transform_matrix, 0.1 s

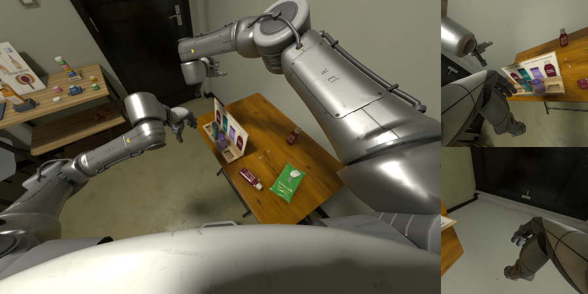R 840 -51 363, 43 -81 -40, 88 47 0, 56, tips 13 14 134, 25 87 135, 7 87 136, -11 88 132. L 514 104 293, -1 -1 -100, -87 50 0, 70, tips 12 -8 134, 25 -94 136, 6 -94 135, -11 -95 131. Base. Camera 127 -3 767, 54 -4 -84, -7 -100 0
right matrix: -0.190 0.884 0.428 0.840 0.354 0.468 -0.810 -0.051 -0.916 -0.002 -0.402 0.363; gripper: 0.056; thumb: 0.013 0.014 0.134; index: 0.025 0.087 0.135; middle: 0.007 0.087 0.136; ring: -0.011 0.088 0.132
left matrix: -0.497 -0.868 -0.008 0.514 -0.868 0.497 -0.011 0.104 0.013 0.001 -1.000 0.293; gripper: 0.070; thumb: 0.012 -0.008 0.134; index: 0.025 -0.094 0.136; middle: 0.006 -0.094 0.135; ring: -0.011 -0.095 0.131
base: 0.000 0.000 0.000

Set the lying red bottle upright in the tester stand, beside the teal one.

right matrix: -0.189 0.883 0.429 0.840 0.354 0.469 -0.809 -0.051 -0.916 0.000 -0.401 0.364; gripper: 0.057; thumb: 0.012 0.014 0.134; index: 0.025 0.087 0.136
left matrix: -0.550 -0.835 -0.010 0.499 -0.835 0.550 -0.012 0.062 0.015 0.002 -1.000 0.258; thumb: 0.011 -0.008 0.134
